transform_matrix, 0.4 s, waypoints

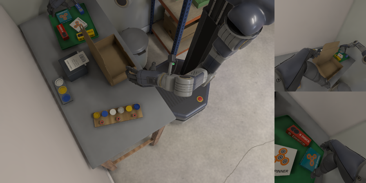R 545 -602 864, -1 -17 -98, 100 -6 0, 95, tips 15 -8 124, 21 102 126, 4 102 126, -12 103 122, -28 102 104. L 398 59 1095, -21 -75 -62, -95 31 -4, 96, tips 15 12 123, 21 -106 124, 4 -106 125, -13 -107 122, -28 -104 102. Base. Camera 657 458 2026, -18 -31 -93, -85 53 -1
right matrix: 0.063 0.998 -0.011 0.545 0.983 -0.064 -0.173 -0.602 -0.173 0.001 -0.985 0.864; gripper: 0.095; thumb: 0.015 -0.008 0.124; index: 0.021 0.102 0.126; middle: 0.004 0.102 0.126; ring: -0.012 0.103 0.122; little: -0.028 0.102 0.104
left matrix: -0.223 -0.951 -0.213 0.398 -0.582 0.306 -0.753 0.059 0.782 -0.044 -0.622 1.095; gripper: 0.096; thumb: 0.015 0.012 0.123; index: 0.021 -0.106 0.124; middle: 0.004 -0.106 0.125; ring: -0.013 -0.107 0.122; little: -0.028 -0.104 0.102
base: 0.000 0.000 0.000

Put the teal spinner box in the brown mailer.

right matrix: 0.063 0.998 -0.010 0.543 0.983 -0.064 -0.173 -0.600 -0.174 0.001 -0.985 0.821; thumb: 0.015 -0.009 0.124; index: 0.021 0.101 0.125; ring: -0.013 0.103 0.122; little: -0.028 0.101 0.104
left matrix: -0.224 -0.951 -0.213 0.398 -0.581 0.305 -0.754 0.059 0.782 -0.045 -0.621 1.096
